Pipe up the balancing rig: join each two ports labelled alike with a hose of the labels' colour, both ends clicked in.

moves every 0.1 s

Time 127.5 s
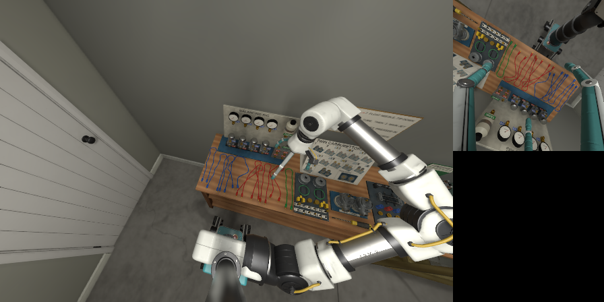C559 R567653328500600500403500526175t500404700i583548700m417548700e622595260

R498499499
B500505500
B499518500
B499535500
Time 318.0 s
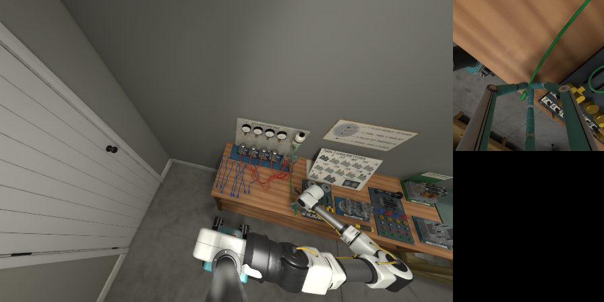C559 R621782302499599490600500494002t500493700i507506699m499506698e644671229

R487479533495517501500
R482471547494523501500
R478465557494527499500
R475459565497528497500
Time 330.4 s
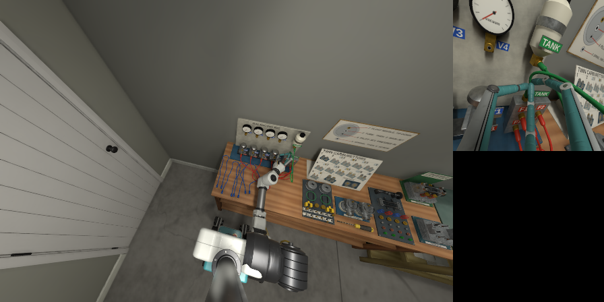C559 R619748393565518574573515433006t500497699i516504700m508502694e545747255

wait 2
Rm494498502
R499500500t500504499i486497496m492499503
R499499500t500496500i492500498m485503505
R499498500t500488501i498503499m479506506
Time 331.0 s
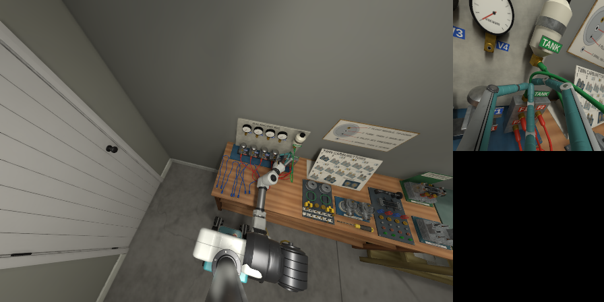C559 R619748393565518574573515433006t500494699i515506700m505502695e544747255

Rt500487501i500504499m478507506
R496498498t500491500i502503499m478507505
R494497494t500497500m478507505
R486494488m478508505
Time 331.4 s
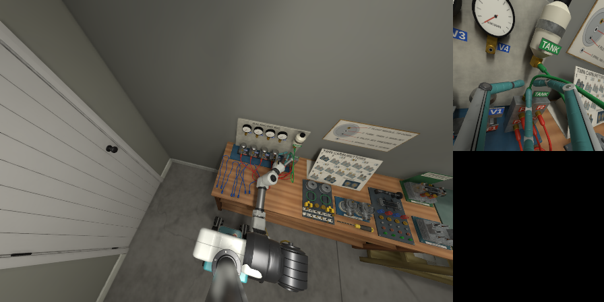C559 R618747392565518574573515433019t500482700i515509699m488506698e544747254

R478491482m481508505
R467484475499500499500m495503501
R458480469497499498500m507498499
R453479467492497495500m510496498e474500470
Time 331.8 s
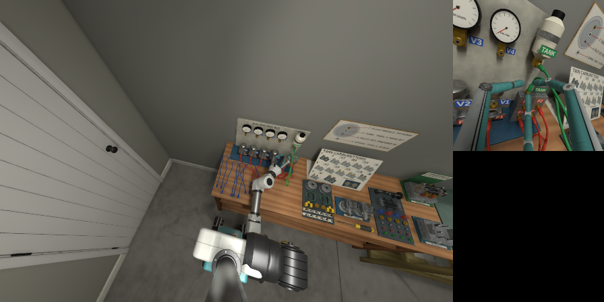C559 R609744386564519574573514433028t500482700i516510699m477512701e536747248

R453481469486495492500e481500471
R457485474478492487500e493501477
R462490478471489484500i500499500e503502484
R468495483465484480500e517503492
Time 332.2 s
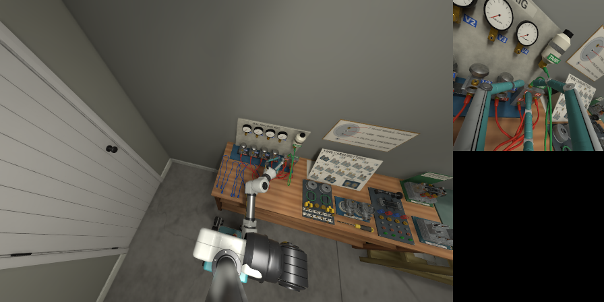C559 R595739376561528574579488440023t500482700i516509699m484509699e532747240

R472497486462480478500e527504499
R474499488460476476500e536505504
R475500489460473476500e540504510
R475500489461471476500e542502513
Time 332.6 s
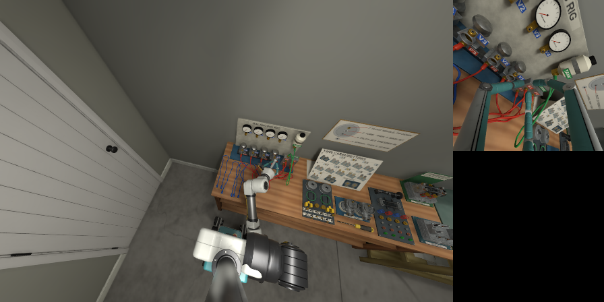C559 R586741373552545573581448474023t500482700i516509699m484509699e542748240

R476500489462469476500e544500517
R476500490464466477500
R477500490466464478500
R477501490468462479500
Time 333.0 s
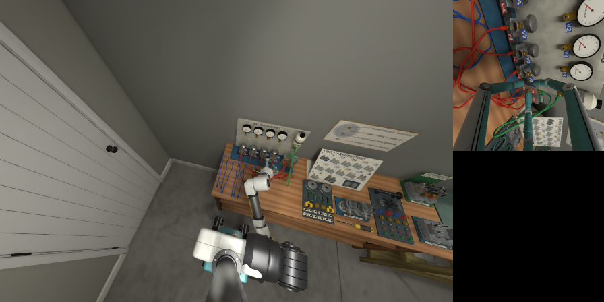C559 R578742369539562568565429526023t500482700i516509699m484509699e555748245

R477501489470460479500
R477500489473458480500e549490521
R477500489475456481500e550487521
R478500490477455482500e550485520
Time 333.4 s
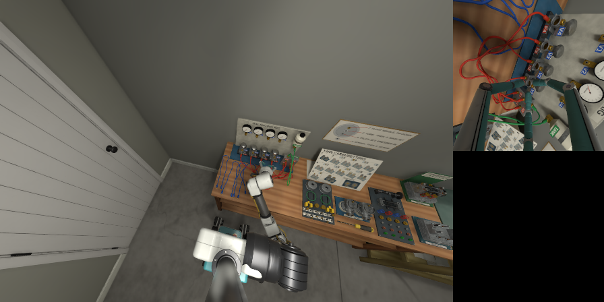C559 R570744366524574563527433569023t500482700i516509699m484509699e570746251

R477501490479454483500
R477501490481452484500
R477502490483451486500
R477502490486450487500
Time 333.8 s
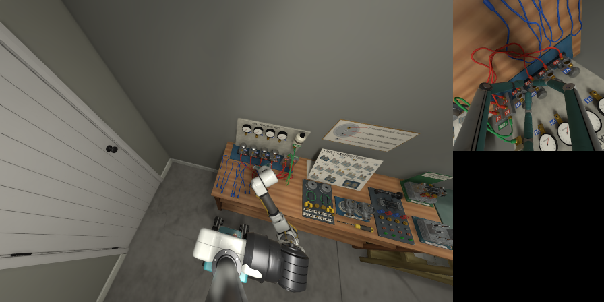C559 R562745362508584554475449582023t500482700i516509699m484509699e584740257

R477502490488450488500
R475503490490449488500
R472504490492449488500
R468507491493449487500
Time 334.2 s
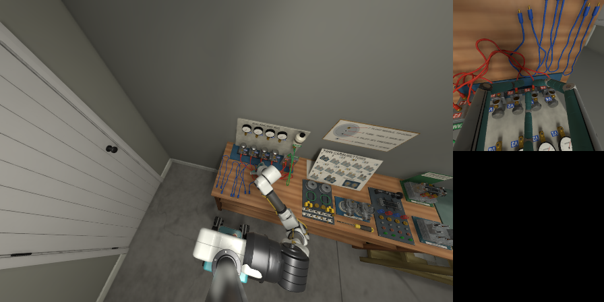C559 R553747359492589545429464560023t500482700i516509699m484509699e596733261

R463509492494449486500
R458512492494450484500
R453514493494450483500
R450516493494450483500
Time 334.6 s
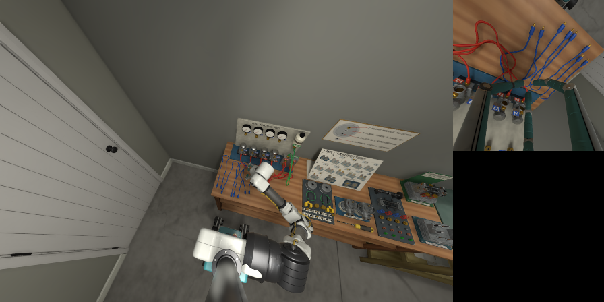C559 R539751356487594532403482514023t500482700i516509699m484509699e600727269

R449517494494449483500e500473546
R449517494494449484500e496473547
R449517494493448486500
R449517494493448488500e487471547
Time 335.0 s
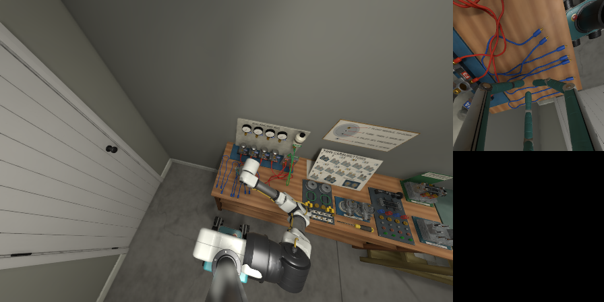C559 R524757353490598519408498460023t500482700i516509699m484509699e598719284

R448517493492448490500e483470547
R449517493492448492500
R449518493492447494500
R449518494492447496500
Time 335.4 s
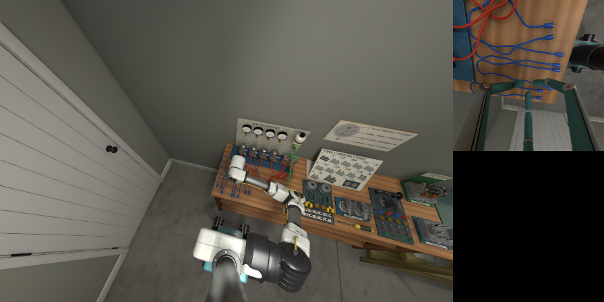C559 R508763350492600504445499416023t500482700i516509699m484509699e591711299

R448518494492447498500
R449517494491448499500
R451517494491450501500
R457515495492456502500
